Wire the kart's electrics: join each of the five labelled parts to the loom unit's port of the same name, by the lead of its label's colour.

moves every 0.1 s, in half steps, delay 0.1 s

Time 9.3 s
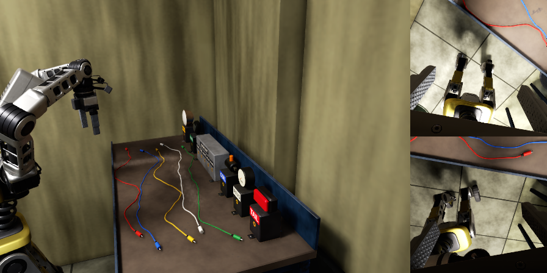C520 R395585514499600500564501424110e368557453 L365589593500600500565500424110e295553597

hold
B505500504
B517500514
B533501526
B546501535
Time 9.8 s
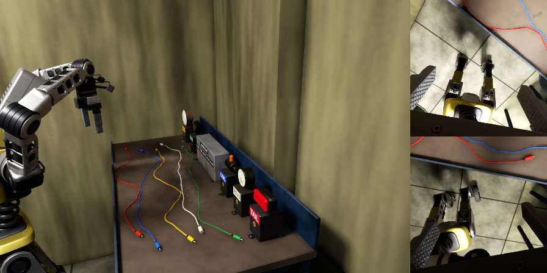C520 R399585522500600501567501426110e376557460 L366588599500600500568500426110e297553601

R506502509 B552502539
B549502538
B540501532
L495498498 B526500521
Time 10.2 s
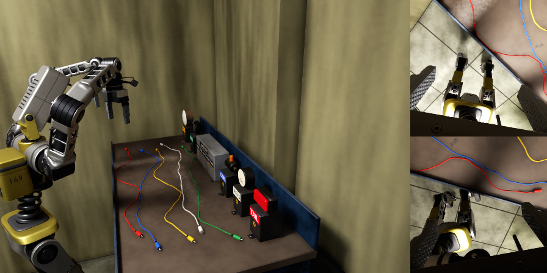C520 R415585550499600500575501434110e397557484 L373589623500600500575500434110e303553616

B511500507
R497498493 L497498493 B503500492
B505500478
R501500497 B512500464
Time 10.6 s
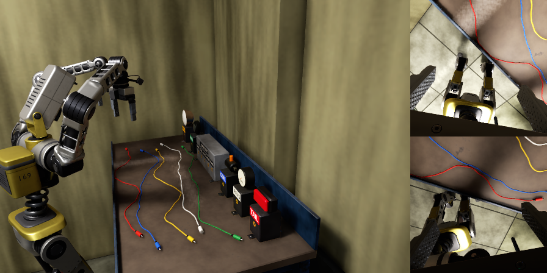C520 R417585550500600500574501433110e399557486 L376588624500600500574500433110e307553619

R505504502 L508502503 B518500452
B522499442
B525498435
B527498430
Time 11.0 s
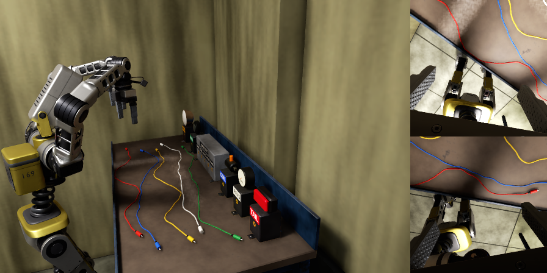C520 R423585540500600501562501421110e395557479 L396589619500600500562500422110e327553625

R502500499 B528498427
B527499427
B526499431
B523499438
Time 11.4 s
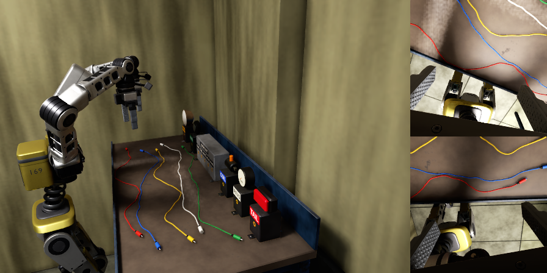C520 R429585524500600501543501410110e388557471 L420589608500600500543500410110e353553629

B520498447
B516499458
B511500470
B505500484
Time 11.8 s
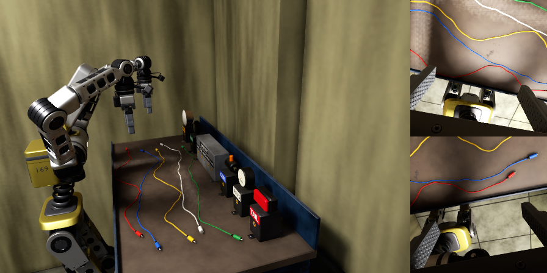C520 R431585514500600501531501405110e383557467 L433589598500600500531500405110e370553628

R497498503 L497500503
hold
R501500502
hold
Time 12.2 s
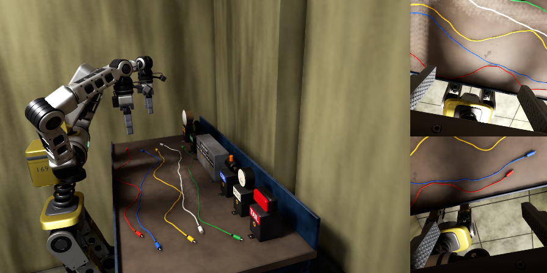C520 R430585514500600501530501405110e382557467 L433589598500600500530500405110e370553628

L500500500
hold
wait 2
R501500497
R505500491501504497500
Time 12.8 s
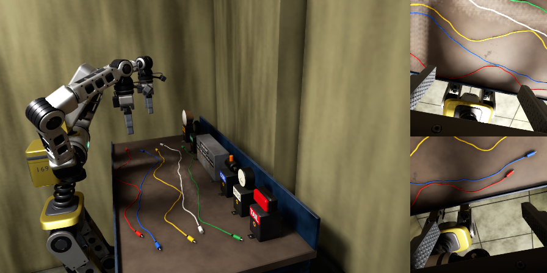C520 R431585514500600501530501405110e382557467 L433589598500600500530500405110e370553629

R511498478502510495500
R517498463506516493500
R524498447507522491500e486520471
R530502430508526488500e481526464
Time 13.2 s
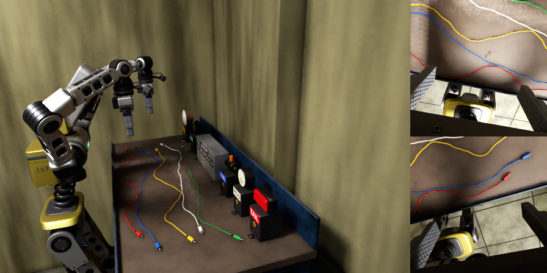C520 R434585506505600504519503402110e381560463 L433589598500600500530500405110e370553629

R533506416512532487500e480534456
R536512403514538486500e481544452
R538522392513540488500e484552450
R538536386513542490500e486560450
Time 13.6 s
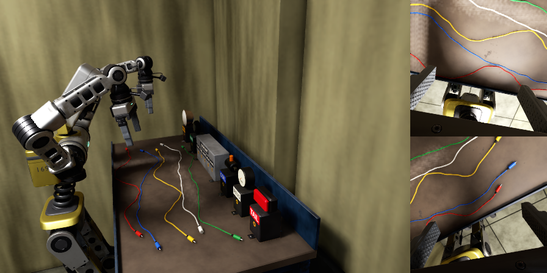C520 R442588486516598511493512401110e377570453 L433589598500600500530500405110e370553629

R539552383513544490500
R541568382512544493500
R544584390512544497500
R547598403511540500500e517586463
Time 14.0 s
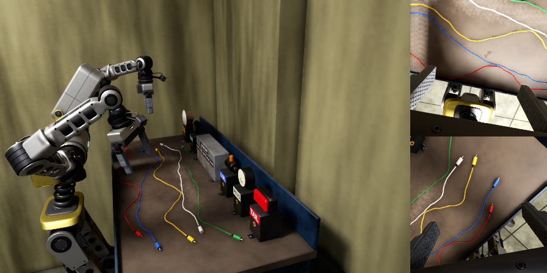C520 R451602461525596514462523411110e376586442 L433589598500600500530500405110e370553629

R552610421510536503500e527590470
R556618441506532504500e539586480
R562618460500528506500e546580490
R566614482496522506500e556572499
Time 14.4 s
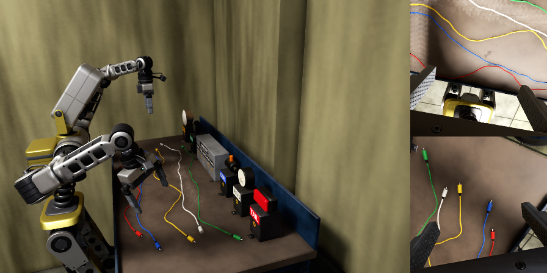C520 R464627447526596513441526424110e384605437 L433589598500600500530500405110e370553629

R570606502491516506500e563564507
R574592518487512505500
R576576528484508502500e571546525 Le501500502
R575560537480504497500e565532528
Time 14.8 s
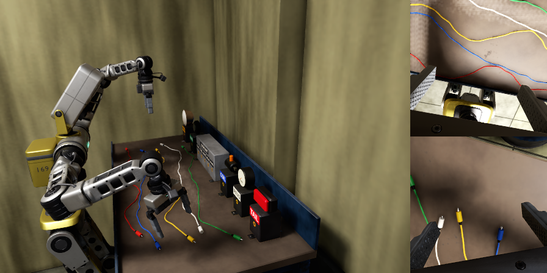C520 R479648450522597503433518428110e399617441 L433589598500600500530500405110e370553629

R576538543476500494500e565518532
R571526547476498494500e562510535
R565510545477498490500e557502535
R560500541476498488500e550496534
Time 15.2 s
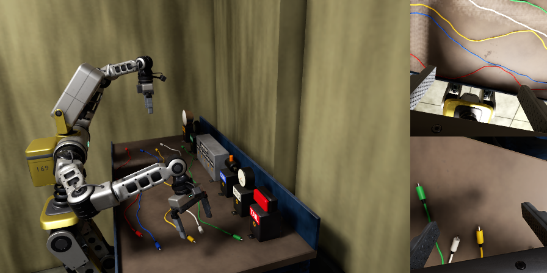C520 R495653460528595486434508425110e412620449 L433589598500600500530500405110e370553629

R554490537478498487500e543492532
R546484533480496489500e535492529
R537484528483496490500e526490522
R528484521485498491500e520490518
